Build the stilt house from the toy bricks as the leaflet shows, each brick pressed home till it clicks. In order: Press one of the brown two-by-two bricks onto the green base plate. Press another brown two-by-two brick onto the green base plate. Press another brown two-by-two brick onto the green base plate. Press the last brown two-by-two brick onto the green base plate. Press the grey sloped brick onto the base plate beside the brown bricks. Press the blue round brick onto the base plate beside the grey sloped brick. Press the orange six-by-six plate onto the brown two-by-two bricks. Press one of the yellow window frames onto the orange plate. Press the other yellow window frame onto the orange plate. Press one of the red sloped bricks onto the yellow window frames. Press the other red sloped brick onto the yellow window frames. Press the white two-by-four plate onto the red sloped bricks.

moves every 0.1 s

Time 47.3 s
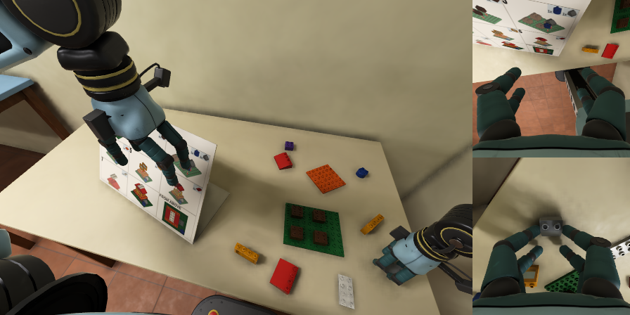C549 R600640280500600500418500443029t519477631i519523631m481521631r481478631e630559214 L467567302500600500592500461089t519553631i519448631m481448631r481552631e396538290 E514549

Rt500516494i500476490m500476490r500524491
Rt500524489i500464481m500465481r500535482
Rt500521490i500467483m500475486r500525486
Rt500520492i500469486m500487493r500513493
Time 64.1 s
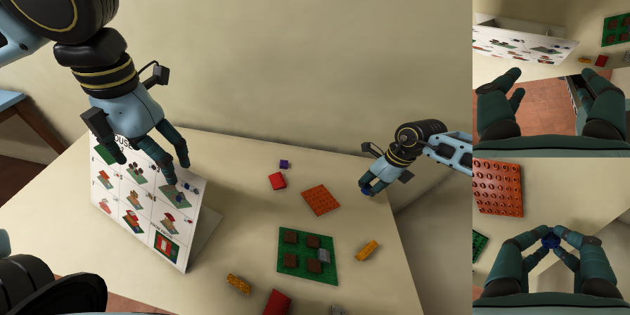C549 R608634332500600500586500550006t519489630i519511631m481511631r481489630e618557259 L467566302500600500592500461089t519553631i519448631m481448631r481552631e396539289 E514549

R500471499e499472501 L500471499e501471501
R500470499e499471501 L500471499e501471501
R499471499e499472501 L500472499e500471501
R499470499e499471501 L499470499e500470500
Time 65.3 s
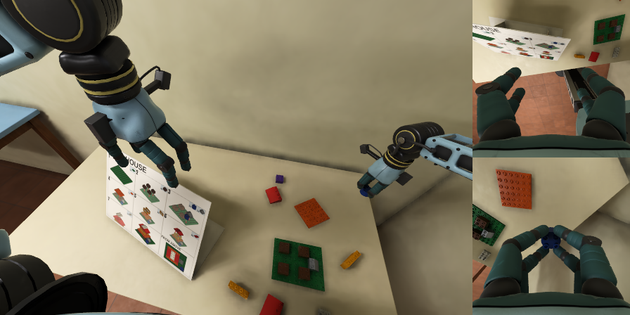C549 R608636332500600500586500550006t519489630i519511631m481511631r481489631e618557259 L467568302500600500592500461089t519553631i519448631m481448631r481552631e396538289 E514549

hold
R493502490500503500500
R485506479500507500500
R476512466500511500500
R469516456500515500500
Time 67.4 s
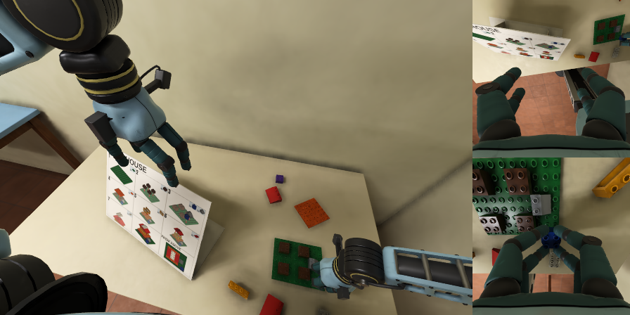C549 R567666274500600500598500479006t519489631i519511631m481511631r481489631e624570245 L467568302500600500592500461089t519553631i519448631m481448631r481552631e396538290 E514549

R500500499
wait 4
R501499500
hold
hold
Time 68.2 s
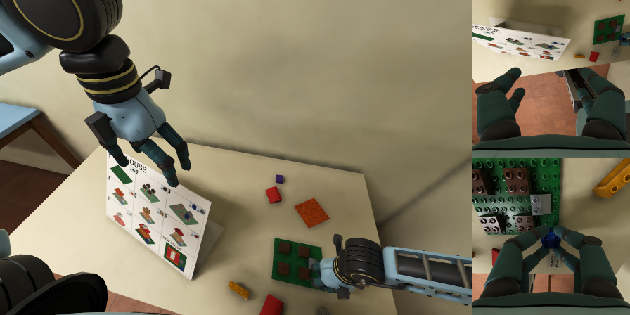C549 R567666274500600500598500479005t519489631i519511631m481510631r481489631e624570245 L467568302500600500592500461089t519553631i519448631m481448631r481552631e396538290 E514549

hold
R500505499
R500511499
R500516499
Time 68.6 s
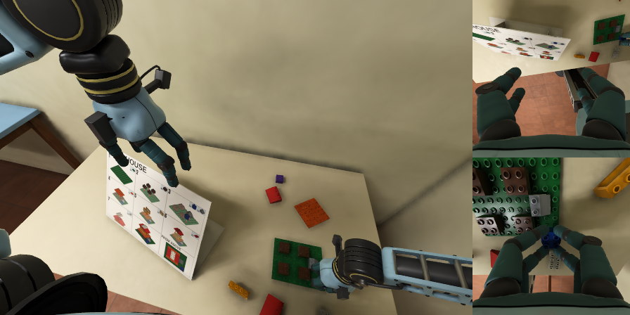C549 R567668274500600500598500479005t519489631i519511631m481510631r481489631e624570245 L467568302500600500592500461089t519553631i519448631m481448631r481552631e396538290 E514549

R500516499501500500500e495506508
R499514499
R500510500
R499506499
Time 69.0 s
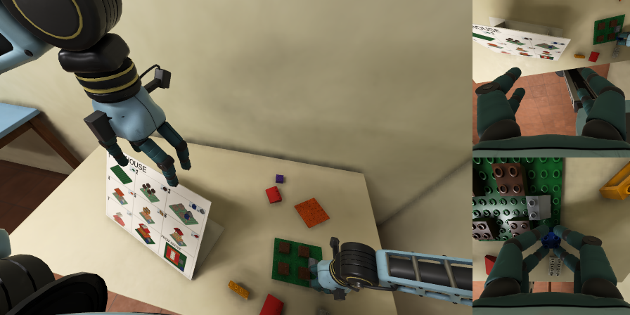C549 R567672274500600501598500479005t519489631i519511631m481510631r481489631e623572247 L467568302500600500592500461089t519553631i519448631m481448631r481552631e396538290 E514549

R500504499
hold
hold
hold
R500503499
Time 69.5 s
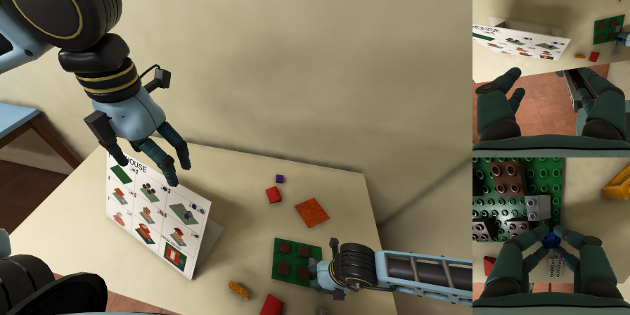C549 R567673274500600501598500479005t519489631i519511631m481510631r481489631e623572247 L467568302500600500592500461089t519553631i519448631m481448631r481552631e396538290 E514549

R500506499
R500508499
R500510499t500506498i500492497m500492497r500509497
R500509499i500491497m500491497
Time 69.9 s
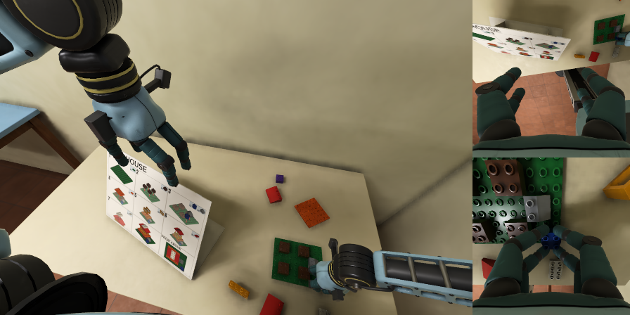C549 R567674274500600501598500479004t519490631i519510630m481510630r481490631e623573248 L467568302500600500592500461089t519553631i519448631m481448631r481552631e397538290 E514549

R500508499t499506497m500490496r500510496
Ri500491497
R500506499t499505498
R500503499
R500501499e501502497
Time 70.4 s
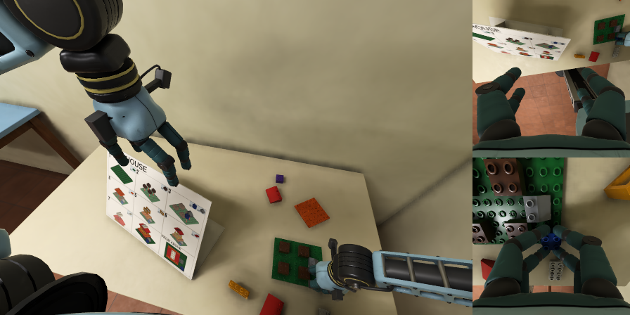C549 R567675274500600501598500479003t519491630i519510630m481509630r481491630e622574248 L467568302500600500592500461089t519553631i519448631m481448631r481552631e397538290 E514549

Re501503496
R500501499
hold
hold
hold
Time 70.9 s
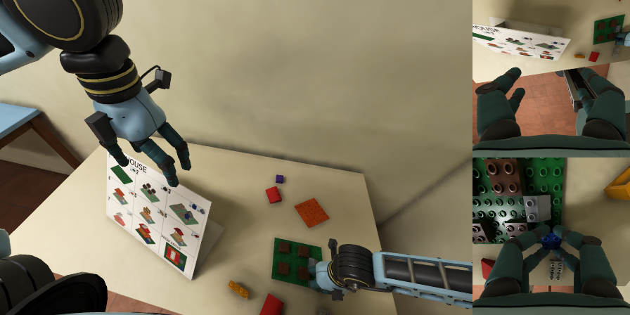C549 R567675274500600501598500479003t519491630i519510630m481509630r481490630e622574247 L467568302500600500592500461089t519553631i519448631m481448631r481552631e396538290 E514549

R500500499t499503498i500493497m500493497r500507497
Rt499497500i500500499m500501499r500499499
R500499499t499489501i500509501m500510501r500490501
R500498499t499487501i500512501m500513501r500488501
R500490499t499488501i500513501m500513501r500487501
R500480501500499500500t500494500i500508500m500507500r500492500
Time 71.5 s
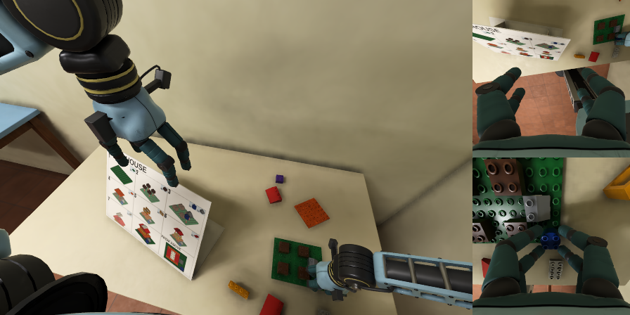C549 R567674274500600501598500479026t518478631i519520631m481520631r481480631e623574247 L467568302500600500592500461089t519553631i519448631m481448631r481552631e396538289 E514549

R502470511500496500500t500499500i500503500r500497500
R504465524500491500500
R508469542500486500500i500499500r500501500
R510477557500482500500
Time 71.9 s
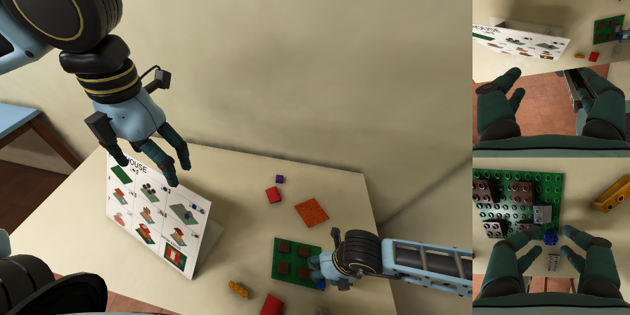C549 R568664280500600501599500487030t519477631i519523631m481523631r481477631e624569247 L467568302500600500592500461089t519553631i519448631m481448631r481552631e396538290 E514549

R512485566499480500500
R512489571500479500500e482491535
R512492572500479500500
R513495573501479500500
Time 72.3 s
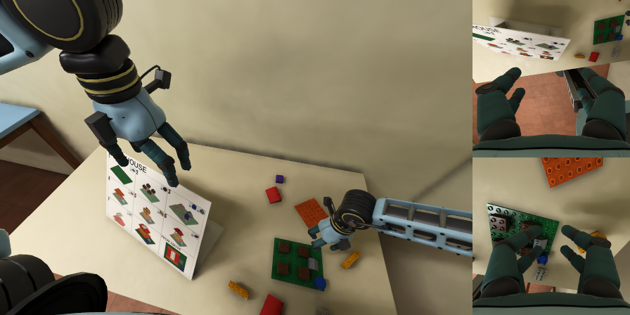C549 R572660302500600500600500509029t519477631i519523631m481523631r481477631e619566256 L467568302500600500592500461089t519553631i519448631m481448631r481552631e396538289 E514549

R512499572501479500500
R512503569501479500500
R510510558501482500500
R508515544501485500500
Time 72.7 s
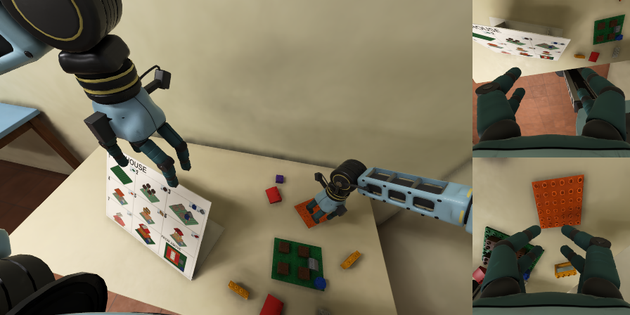C549 R576661324500600499595501531029t519477631i519523631m481523631r481477631e610568267 L467568302500600500592500461089t519553631i519448631m481448631r481552631e396538289 E514549

R505514526
hold
R501504502501498499500
R501501499
